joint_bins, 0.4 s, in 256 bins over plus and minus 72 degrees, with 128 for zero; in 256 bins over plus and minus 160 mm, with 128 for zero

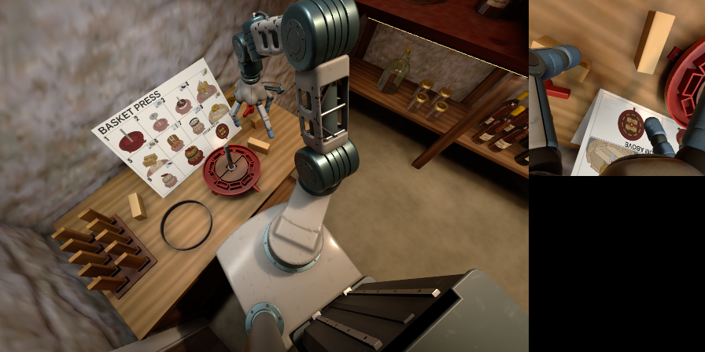R joints 56 -55 18 110 -2 53 -91, 514 -136 127, -1 2 -100, -3 100 2, 105, tips 0 -62 157, 124 0 138, 0 62 157, -119 0 141. Torso joints 585. Base. Camera -5 129 738, 40 -25 -88, -52 -85 0

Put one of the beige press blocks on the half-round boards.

128 138 156 100 133 130 93 167 128 128 128 128 128 128 128 128 128 126 128 127 129 128 128 128
